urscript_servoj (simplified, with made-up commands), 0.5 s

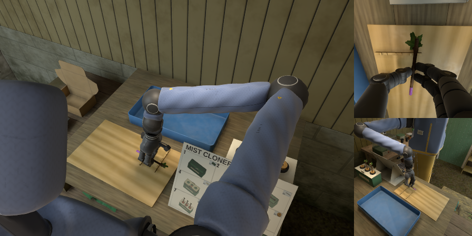R joints 89 25 -104 119 -70 -11 23, 603 18 75, 5 13 -99, -93 36 0, 3, tips 0 -13 176, 15 14 177, -15 12 178. Torso joints 800. Base. Camera -39 -230 1068, 67 13 -74, 18 -98 -1
servoj([1.5536, 0.4423, -1.8156, 2.0776, -1.2290, -0.1961, 0.3981])
rq_move(250)
set_thumb([0.000, -0.013, 0.176])
set_index([0.015, 0.014, 0.177])
set_middle([-0.015, 0.012, 0.178])
set_torso([0.800])
set_base([0.000, 0.000, 0.0000])

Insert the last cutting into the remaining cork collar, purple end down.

servoj([1.6185, 0.5700, -1.7034, 2.2021, -1.2168, -0.1453, 0.7188])
rq_move(255)
set_thumb([0.000, -0.001, 0.171])
set_index([0.015, 0.007, 0.175])
set_middle([-0.015, 0.002, 0.174])
set_base([0.000, 0.000, 0.0001])
